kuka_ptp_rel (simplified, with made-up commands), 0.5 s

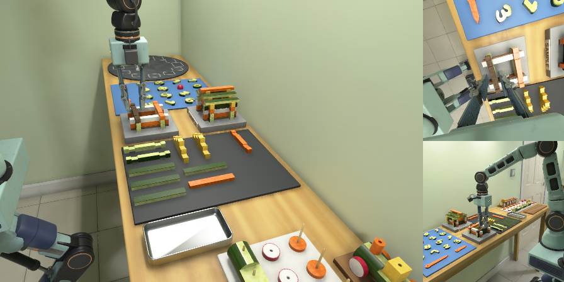R joints -12 10 13 111 -3 60 -65, 408 166 95, 0 0 -100, 100 1 0, 29. Torso joints 255. Base. Camera 342 -629 448, 32 79 -53, 94 -35 5

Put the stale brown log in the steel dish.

PTP_REL {A1 -0.35, A2 0.82, A3 0.02, A4 1.26, A5 -0.86, A6 -2.16, A7 0.81}
